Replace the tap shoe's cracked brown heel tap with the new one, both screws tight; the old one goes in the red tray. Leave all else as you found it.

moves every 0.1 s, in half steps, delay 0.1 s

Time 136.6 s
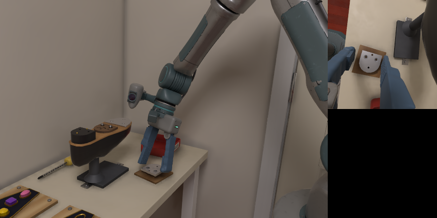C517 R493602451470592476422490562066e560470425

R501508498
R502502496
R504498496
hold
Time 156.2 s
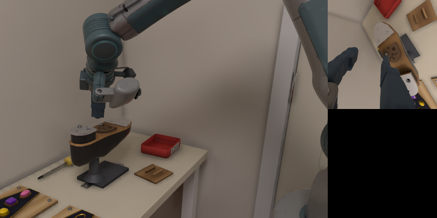C517 R461563446483584551503553415060e555465396

R493502480436552547500
R494502483442548544500
R496506485451540538500
R499508491467526526500
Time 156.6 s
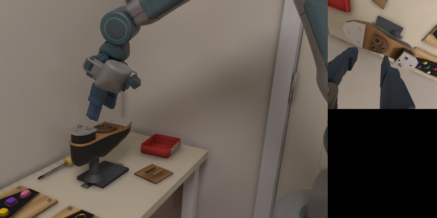C517 R459564443467592521458506409060e561462401

R502512495484514513500
R501510497493506503500
R501506497
hold
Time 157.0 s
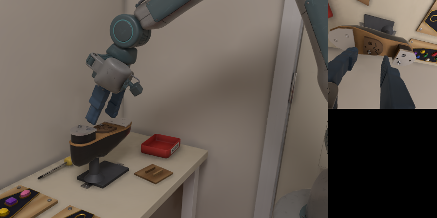C517 R459567442461591514449491414060e563462403

hold
hold
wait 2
R502510499
R501520502
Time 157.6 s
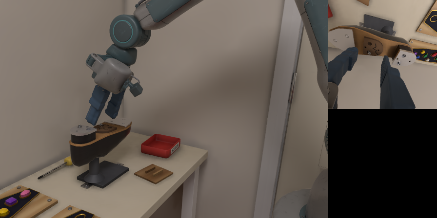C517 R459568442461591514449491414060e562462403

R499524503
R500518500
R502510499
R502506499
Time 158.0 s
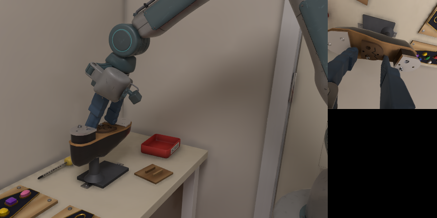C517 R458572442461591514449491414060e560463404

R503502503
R504500505
hold
hold
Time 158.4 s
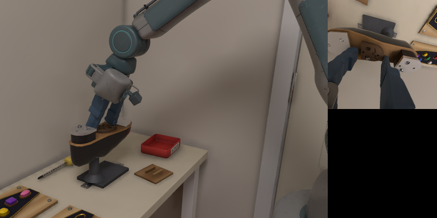C517 R458572442461591514449491414060e560463404

R503500503501500502487
hold
hold
hold
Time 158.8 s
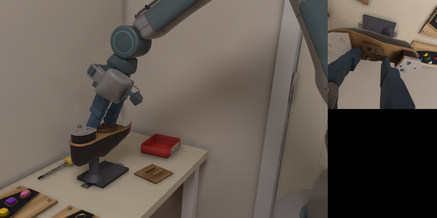C517 R459572443460591514449491414052e560463404

hold
hold
R501500497498500501494
hold
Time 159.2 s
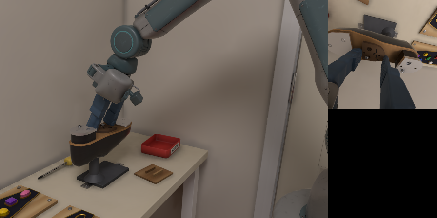C517 R459572443460591514449491414051e560463404

hold
hold
hold
R503490497500496500500
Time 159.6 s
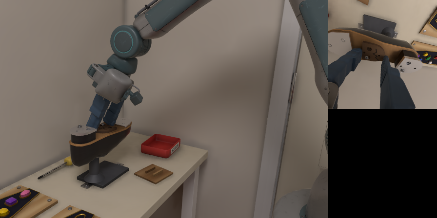C517 R459572443460591514450491414051e560463404

R505482496500492500500
R506488498500492500500
R504500499
R503508501
